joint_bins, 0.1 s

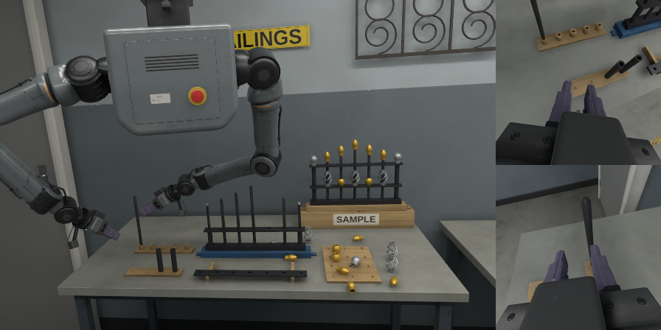R joints 21 9 -64 76 -22 -11 19, 392 198 954, 22 84 -50, 97 -25 0, 36. L joints -38 74 -41 115 16 1 32, 209 291 938, 51 -50 -70, -70 -72 0, 22. Torso joints 639. Base. Camera -1088 -66 1468, 97 -11 -24, -12 -99 -6

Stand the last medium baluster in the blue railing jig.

132 123 128 117 126 133 126 98 128 128 128 128 128 128 128 60 128 128 128 128
